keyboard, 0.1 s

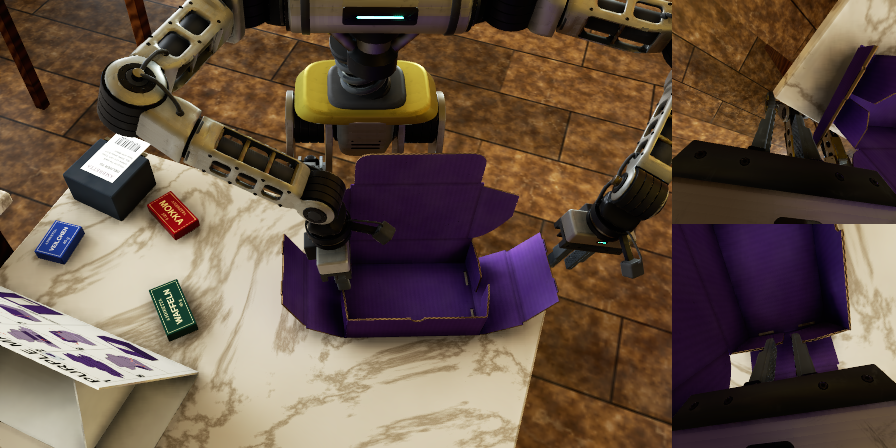R 27 910 585, 18 98 1, 3 0 -100, 23. L 405 917 625, -24 97 9, -97 -24 -5, 25. Base. Camera 987, 1 80 61, 100 -2 0

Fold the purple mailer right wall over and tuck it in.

R> z2
